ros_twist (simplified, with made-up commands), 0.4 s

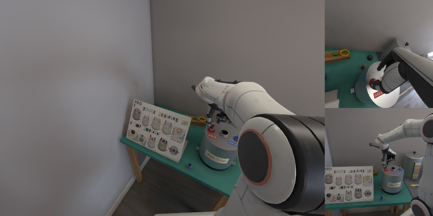R 561 -170 260, 0 1 -100, 35 -94 -1, 28, tips 20 30 177, 22 97 178, 9 62 105, -14 57 93, -30 56 85. Base. Camera 27 154 787, 79 -3 -61, -4 -100 0

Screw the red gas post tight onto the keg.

twist: {linear: {x: -0.079, y: 0.099, z: 0.002}, angular: {x: 0.00, y: 0.00, z: 0.00}}
gripper: {position: 0.022}
thumb: {thumb_x: 0.000, thumb_y: 0.002, thumb_z: 0.001}
index: {index_x: 0.000, index_y: 0.000, index_z: 0.000}
middle: {middle_x: 0.000, middle_y: 0.000, middle_z: 0.000}
ring: {ring_x: 0.000, ring_y: 0.000, ring_z: 0.000}
little: {little_x: 0.000, little_y: 0.000, little_z: 0.000}
cmd_vel: {linear: {x: 0.000, y: 0.000}, angular: {z: 0.000}}
